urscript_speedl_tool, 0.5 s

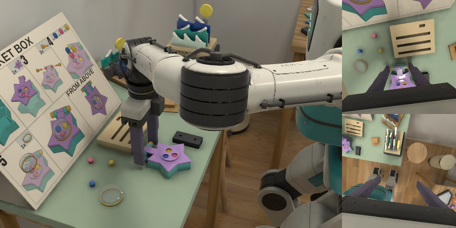R 242 305 1033, 0 100 0, 32 0 95, 128. L -65 603 667, 0 100 0, 37 0 93, 68. Base. Camera 630, 0 60 80, 100 1 0

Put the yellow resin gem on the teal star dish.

speedl(in_tool([0.000, 0.000, 0.000, 0.00, 0.00, 0.00]), a=5) # right
rq_move(0) # right
speedl(in_tool([0.009, -0.008, -0.031, 0.00, 0.00, -0.04]), a=5) # left
rq_move(115) # left
set_base([0.000, 0.000, 0.000])
